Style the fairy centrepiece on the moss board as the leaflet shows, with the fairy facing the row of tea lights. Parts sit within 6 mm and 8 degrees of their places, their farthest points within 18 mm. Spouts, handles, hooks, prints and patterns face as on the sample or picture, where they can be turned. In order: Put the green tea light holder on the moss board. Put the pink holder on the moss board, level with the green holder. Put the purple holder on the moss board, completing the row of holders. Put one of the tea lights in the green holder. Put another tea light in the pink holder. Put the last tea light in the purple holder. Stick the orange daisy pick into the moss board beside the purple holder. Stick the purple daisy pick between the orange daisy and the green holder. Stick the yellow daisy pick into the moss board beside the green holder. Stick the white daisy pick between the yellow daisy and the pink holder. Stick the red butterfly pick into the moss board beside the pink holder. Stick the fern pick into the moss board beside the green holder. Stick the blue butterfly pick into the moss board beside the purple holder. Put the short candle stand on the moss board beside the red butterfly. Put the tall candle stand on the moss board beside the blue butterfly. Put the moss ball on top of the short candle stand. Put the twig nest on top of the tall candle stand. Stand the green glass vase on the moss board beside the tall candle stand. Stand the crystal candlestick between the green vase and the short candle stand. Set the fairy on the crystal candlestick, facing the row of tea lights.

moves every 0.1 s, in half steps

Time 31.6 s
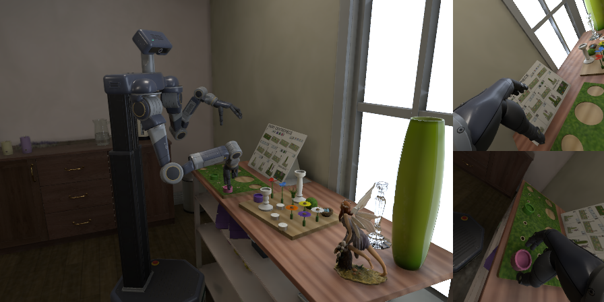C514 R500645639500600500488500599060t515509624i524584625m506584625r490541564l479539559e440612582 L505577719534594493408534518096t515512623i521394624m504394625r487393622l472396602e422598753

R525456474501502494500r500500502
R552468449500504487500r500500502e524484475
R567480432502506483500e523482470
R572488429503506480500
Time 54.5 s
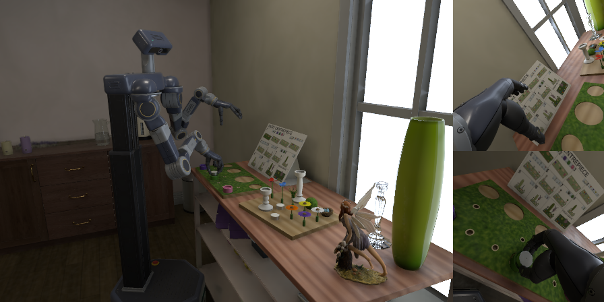C514 R481645688500600501593500536030t515523624i524568626m507568626r490542556l478541551e443612601 L505577719534594493408534518096t515512623i521394624m504394625r487393622l472396602e422598753

R499508498t500511497i500494498m499495498r499501500
R499504498
hold
hold
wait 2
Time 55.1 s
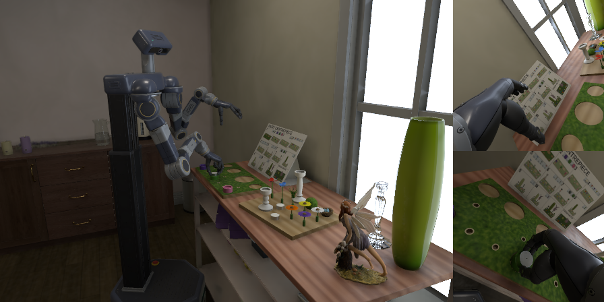C514 R481646688500600500593499536030t515523624i525568625m506568625r489543556l478541551e443612601 L505577719534594493408534518096t515512623i521394624m504394625r487393622l472396602e422598753

Rt500506499i499497499m500498499
Rt500499500i500499500m500499500
Rt500498500i500502500m500501500
Rt500497500i500503500m500503500
Rt500497500i500504500m500505500
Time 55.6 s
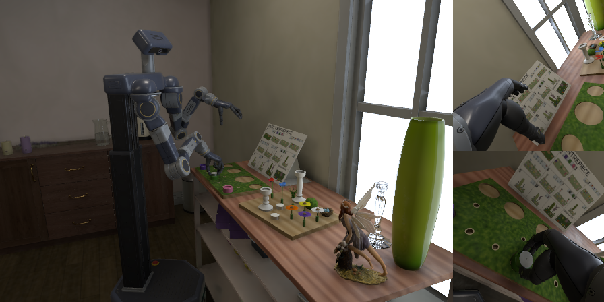C514 R481646688500600500593499536034t514520624i525569625m506569625r489543556l478541551e443612601 L505577719534594493408534518096t515512623i521394624m504394625r487393622l472396602e422598753

Rt500493500i500509500m500510500r500499502l500499501
Rt500495500r500498504l501497503
Rt501497500i499506500r500499503l501498505
Rm501502500r500499506
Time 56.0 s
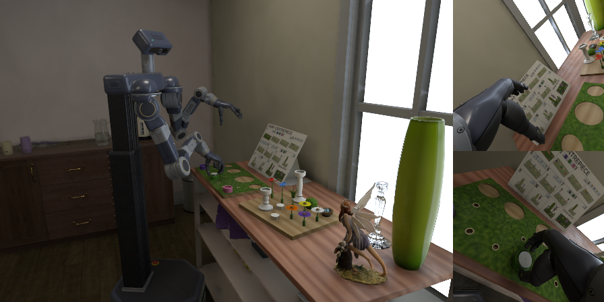C514 R481646688500600500593499536048t514515624i524578625m506578625r490541559l478539554e443612601 L505577719534594493408534518096t515512623i521394624m504394625r487393622l472396602e422598753

hold
R497492500r500499505l500500502e510496500
R497478500
R502462493l500500502
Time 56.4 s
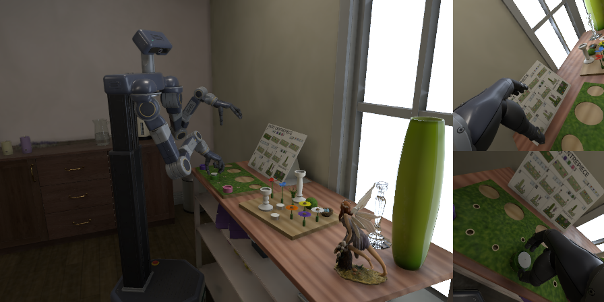C514 R481644688501600501593499536049t515515624i524578625m507579625r490540565l478539557e445612601 L505577719534594493408534518096t515512623i521394624m504394625r487393622l472396602e422598753

R504452485r500500501l501500502
R517452462500504500500
R534462432500510500500
R546474411500516500500l500500501
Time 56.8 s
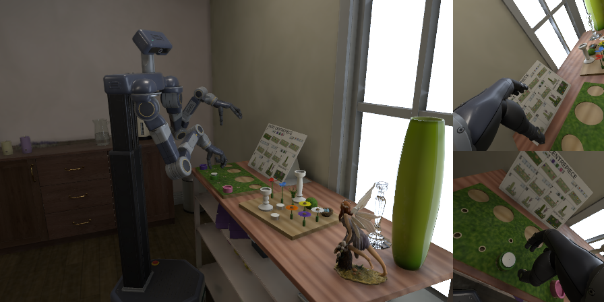C514 R485635680500600501594499533049t515515624i524578625m507579625r490540566l479539559e444612598 L505577719534594493408535518096t515512623i521394624m504394625r487393622l472396602e422598753

R549480406500524500500
R549482406498530501500e478506474
R549482406498532501500e486504478
R551482404499534498500e487504482
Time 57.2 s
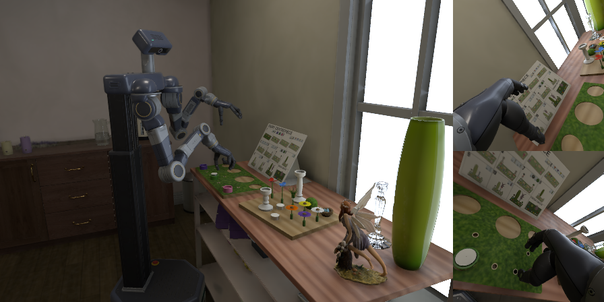C514 R497630659500600501599500513049t515515624i524578625m507579625r490540566l478539560e438614592 L505577719534594493408535518096t515512623i521394624m504394625r487393622l472396602e422598753

R549482406499534498500e492502486
R549482406500532500500e499498486
R549482406500532500500
R548482404498534501500
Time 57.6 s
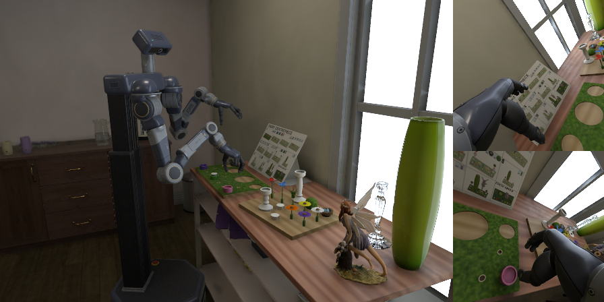C514 R508627638500600501599500487049t515515624i524578625m507579625r490540566l478539560e437614589 L505577719534594493408534518096t515512623i521394624m504394625r487393622l472396602e422598753

R548482404498534501500
R549482406499532498500
R549482406499532498500
R549480406500532500500
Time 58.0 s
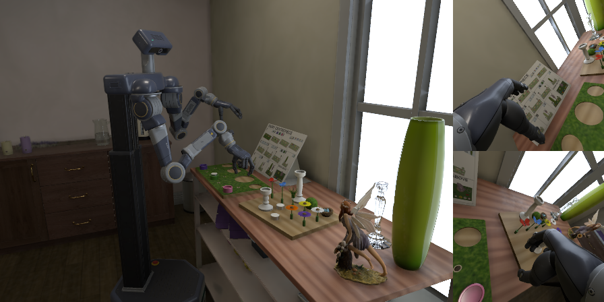C514 R519623617500600500593500463049t515515624i524578625m507579625r490540566l478539560e441612586 L505577719534594493408534518096t515512623i521394624m504394625r487393622l472396602e422598753

R549480406500534500500
R549482406499534498500
R549482406499532498500e539476476
R548484407500532500500e541472474
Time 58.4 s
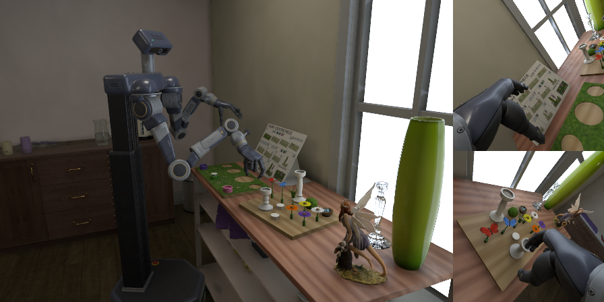C514 R531619597500600500580500440049t515515624i524578625m507579625r490540566l478539560e449608582 L505577719534594493408535518096t515512623i521394624m504394625r487393622l472396602e422598753

R549488406500534500500e540470477
R549498406499532498500
R548510407499532498500
R544530415500528500500
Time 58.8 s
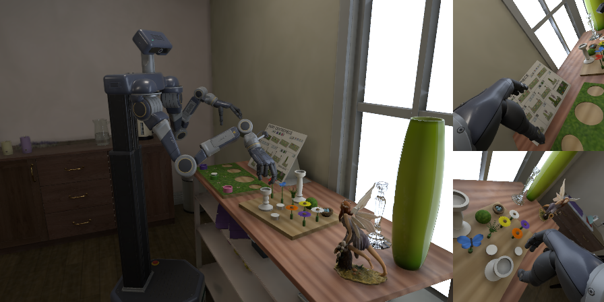C514 R542619576500600500563501422049t515515624i524578625m507579625r490540566l478539560e457602577 L505577719534594493408535518096t515512623i521394624m504394625r487393622l472396602e422598753

R539552426499522498500
R530568443499516498500
R518572464
R507564482499502498500
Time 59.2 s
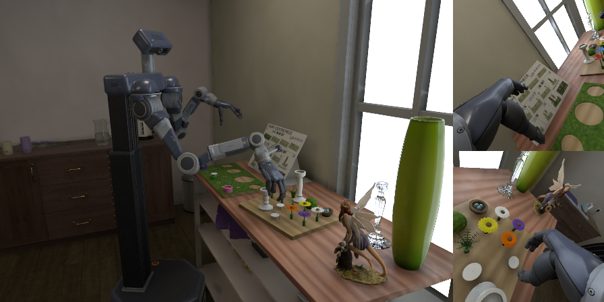C514 R549632563499600501553501415049t515515624i524578625m507579625r490540566l478539560e459600576 L505577718534594493408534518096t515512623i521394624m504394625r487393622l472396602e422598753

R501550494
R499534498
R497520500
R498510501
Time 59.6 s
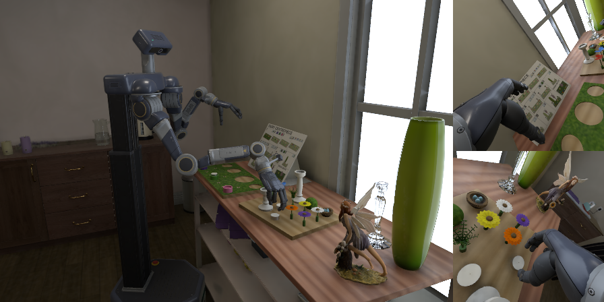C514 R550641562500600500552500415049t515515624i524578625m507579625r490540566l478539560e457601577 L505577719534594493408535518096t515512623i521394624m504394625r487393622l472396602e422598753

hold
hold
hold
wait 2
R496504498
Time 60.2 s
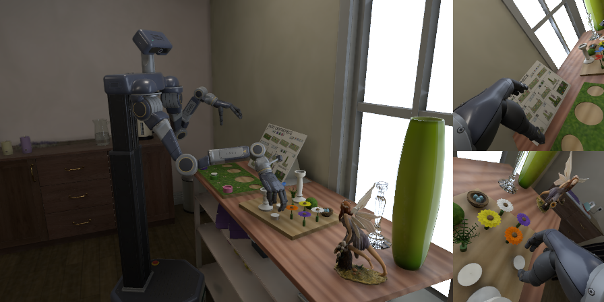C514 R550641562500600500553500415049t515515624i524578625m507579625r490540566l478539560e457601577 L505577719534594493408534518096t515512623i521394624m504394625r487393622l472396602e422598753

R496512498
R494520499
R494526499
R494530499
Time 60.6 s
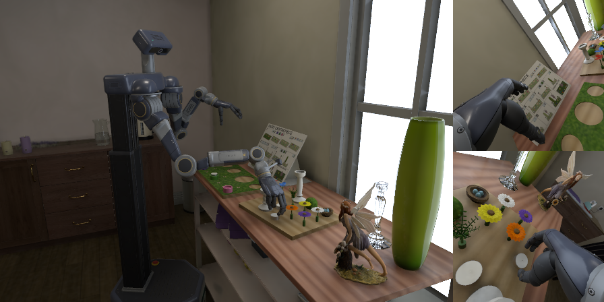C514 R549647562500600500553500415049t515515624i524578625m507579625r490540566l478539560e456602578 L505577719534594493408534518096t515512623i521394624m504394625r487393622l472396602e422598753

R497528500
R499522498
R499514498
R497506500
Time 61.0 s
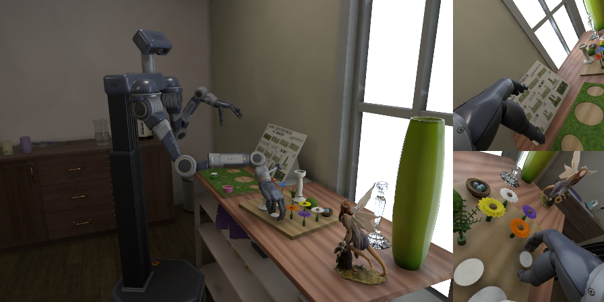C514 R549651562500600500553500415049t515515624i524578625m507579625r490540566l478539560e456603578 L505577719534594493408534518096t515512623i521394624m504394625r487393622l472396602e422598753

hold
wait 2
Rt500508500i500492500m500492500
Rt500512500i500488500m500488500
Ri500488500m500488500
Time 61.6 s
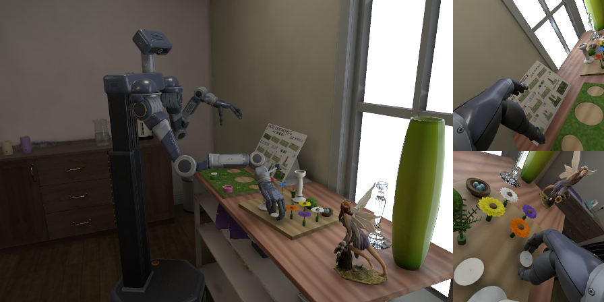C514 R549651562500600500553500415037t515521624i524572625m507572625r490540566l478539560e456603578 L505577719534594493408534518096t515512623i521394624m504394625r487393622l472396602e422598753

Rt500509500i500495500m500495500
Rt500501500i500499500m500500499
Rt501506499i499498499m500498499r500500499l501500499
Rt501510497i499495498m499496498r500500497l501500497
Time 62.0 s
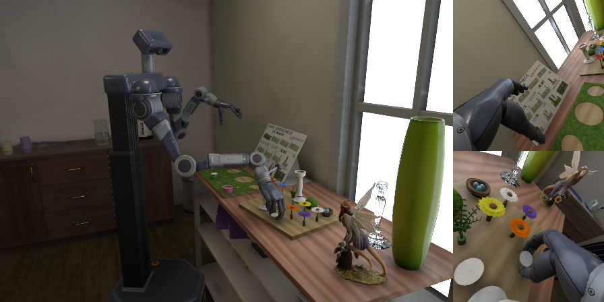C514 R549651562500600500553500415032t515523625i524569626m507570625r490540566l478539559e456603579 L505577719534594493408534518096t515512623i521394624m504394625r487393622l472396602e422598753

Rm499495498
R499494498t501512497i499492498m500493498r500500497
R499484498t501511498r500500497l501501497
R497470500i499493499e503494490
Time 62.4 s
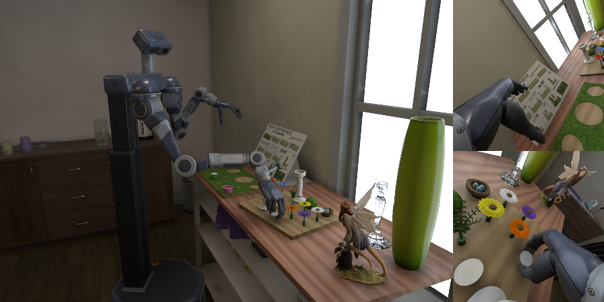C514 R549650561500600500553500415030t515524624i524569625m506568625r490540562l479539556e456603578 L505577719534594493408534518096t515512623i521394624m504394625r487393622l472396602e422598753

R497460500r500500497
R497448502m500495499r500501497l500500498
R493434508
R486422518500498500500r500501497l500500498
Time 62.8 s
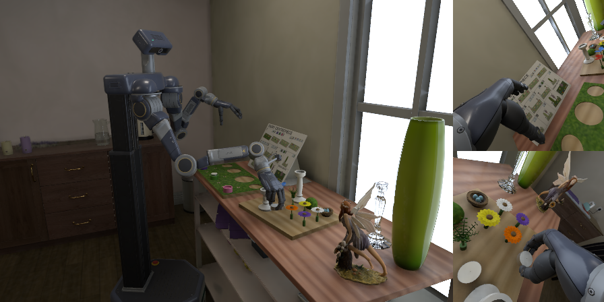C514 R549639562500600500553500415030t515523624i524568625m507568625r490541559l479540553e457601577 L505577719534594493408534518096t515512623i521394624m504394625r487393622l472396602e422598753

R477416532500494500500
R466424551500486500500
R455442566500476500500r500501499l500501499
R449462578500472500500
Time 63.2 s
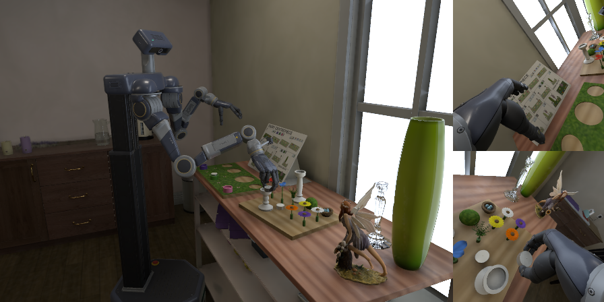C514 R542623573501600500561499421030t515523624i524568625m507568625r490541557l479540552e454603578 L505577719534594493408534518096t515512623i521394624m504394625r487393622l472396602e422598753

R445480584501470502500e470522510
R443494588500470503500r500501499l500501499e466522511
R443504588500470500500e462524516
R443510588500470500500
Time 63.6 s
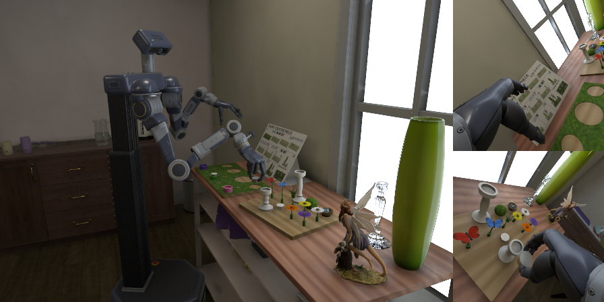C514 R530620592501600499578499437030t515523624i524568625m507568625r490542556l478541551e446609581 L505577719534594493408534518096t515512623i521394624m504394625r487393622l472396602e422598753

R443512588501470502500
R445510586501470502500
R444512585500470500500
R444514585500470500500
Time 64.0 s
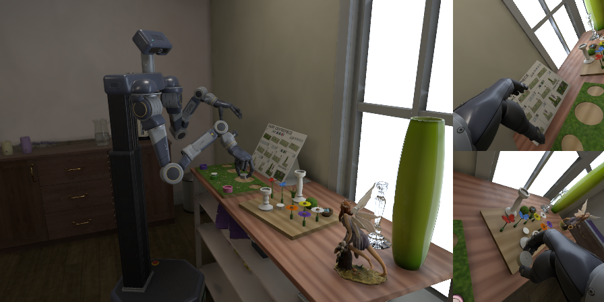C514 R517623611501600499590499456030t515523624i524568625m507568625r490543556l478542551e438613586 L505577719534594493408534518096t515512623i521394624m504394625r487393622l472396602e422598753

R445516584501470502500
R445524584501470502500
R446532581500472500500
R453538570500476500500
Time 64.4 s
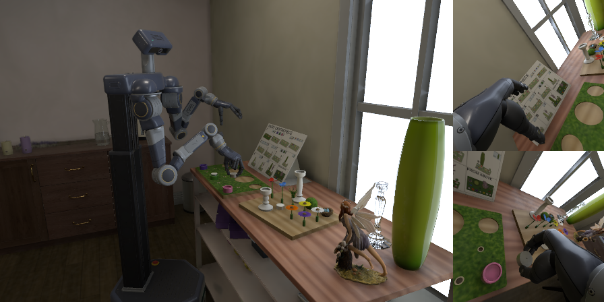C514 R506628630500600499597500477030t515523624i524568625m507568625r490543556l478542551e429616590 L505577719534594493408534518096t515512623i521394624m504394625r487393622l472396602e422598753

R464544555501484502500
R475544536501492502500
R486538521
R492530509
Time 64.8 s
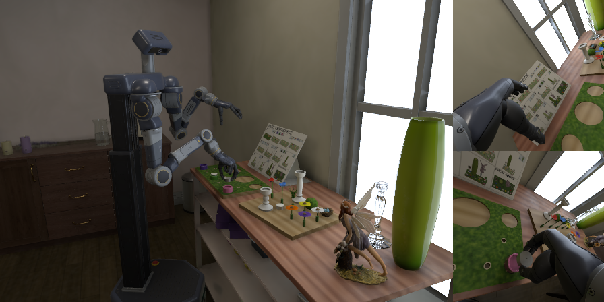C514 R500638639499600499599500485030t515523624i524568625m507568625r490543556l478542551e423617592 L505577719534594493408534518096t515512623i521394624m504394625r487393622l472396602e422598753

R496518501502500499500
R499508498
R499502498
hold
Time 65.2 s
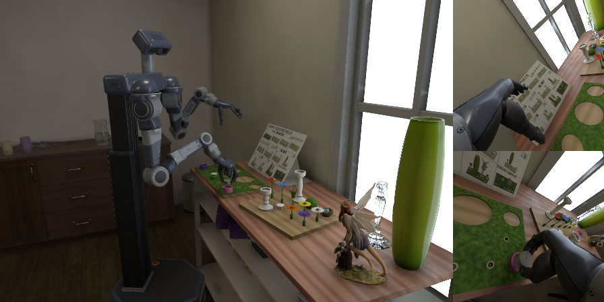C514 R500640640500600500599500485030t515523624i524568625m507568625r490543556l478542551e420617592 L505577719534594493408534518096t515512623i521394624m504394625r487393622l472396602e422598753

hold
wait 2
R498506497
R498516497
R498520497
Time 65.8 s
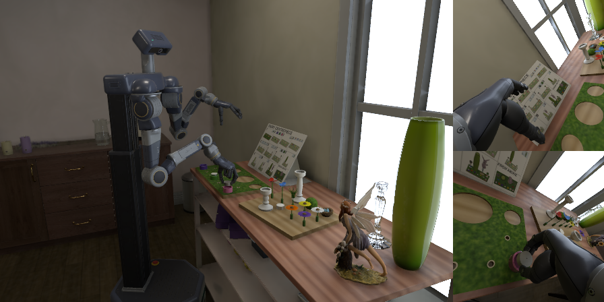C514 R500643639500600500599500485030t515523624i524568625m507568625r490543556l478542551e419617593 L505577719534594493408534518096t515512623i521394624m504394625r487393622l472396602e422598753

R498520497
R499516498
R499512498
hold
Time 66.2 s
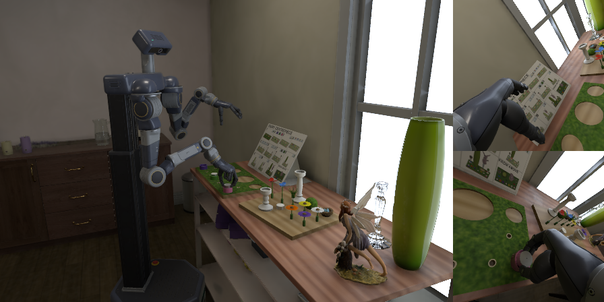C514 R500646639500600500599500485030t515523624i524568625m507568625r490543556l478542551e417618593 L505577719534594493408534518096t515512623i521394624m504394625r487393622l472396602e422598753

hold
hold
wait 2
Rt501506499i500497499m500497499
Rt500501500i500499500m500499500
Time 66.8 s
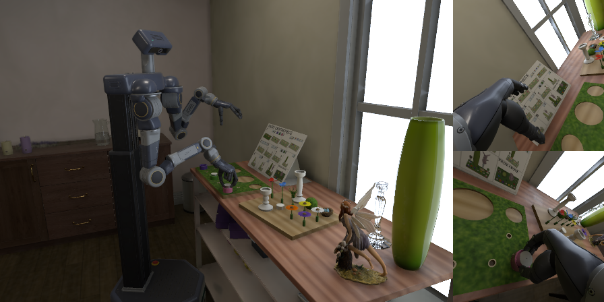C514 R500646639500600500599500485030t515523624i524568625m507568625r490543556l478542551e416618593 L505577719534594493408534518096t515512623i521394624m504394625r487393622l472396602e422598753

Rt500498500i500502500m500502500
Rt500497500i500503500m500503500
Rt500497500i500504500m500505500
Rt500493500i500508500m500509500r500499502l500499501
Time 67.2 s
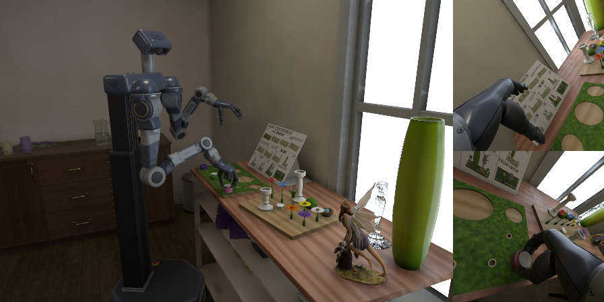C514 R500646639500600500599500485036t515520624i524571625m507571625r490543556l478542551e416618593 L505577719534594493408534518096t515512623i521394624m504394625r487393622l472396602e422598753

Rt500494500i500507500r500497503l501498505
Rt500496500r500498506l500499504
Ri500502500r500499504l501498504
Rr500500503l500499504
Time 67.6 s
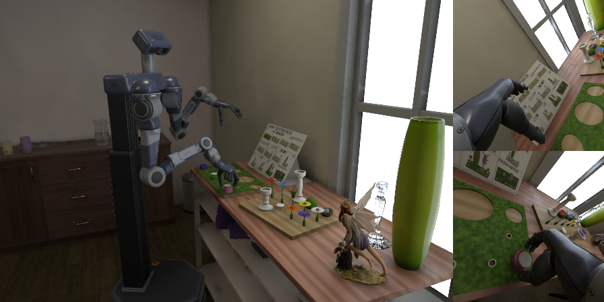C514 R500646639500600500599500485049t515515624i524578625m507579625r490540561l478540555e416618593 L505577719534594493408534518096t515512623i521394624m504394625r487393622l472396602e422598753

R499492498r500500502l501499504
R499480498r500500502l500501503
R500464497r500500502l501500502
R504452492r500500502l500500501
